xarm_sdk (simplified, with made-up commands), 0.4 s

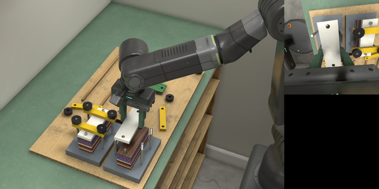R 502 143 159, 1 0 -100, 100 0 1, 44. Base. Camera 153 911 1008, 29 -69 -66, -91 -41 3
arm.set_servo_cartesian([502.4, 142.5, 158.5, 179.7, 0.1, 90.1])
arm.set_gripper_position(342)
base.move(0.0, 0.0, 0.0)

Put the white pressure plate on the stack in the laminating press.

arm.set_servo_cartesian([494.2, 142.7, 140.3, 180.2, 0.0, 90.0])
arm.set_gripper_position(254)
base.move(0.2, -0.1, 0.0)
